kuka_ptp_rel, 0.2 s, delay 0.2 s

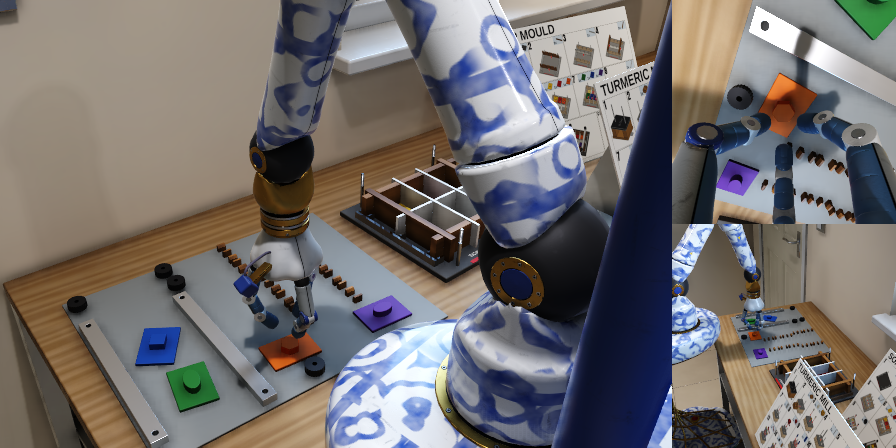R joints -3 28 -3 133 4 19 11, 391 0 61, -1 0 -100, 97 -26 0, 29, tips 0 -23 147, 19 11 146, -19 11 146. Torso joints 507. Base. Camera -131 470 662, 57 -62 -54, -73 -68 1

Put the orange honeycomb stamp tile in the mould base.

GRIP(29.6)
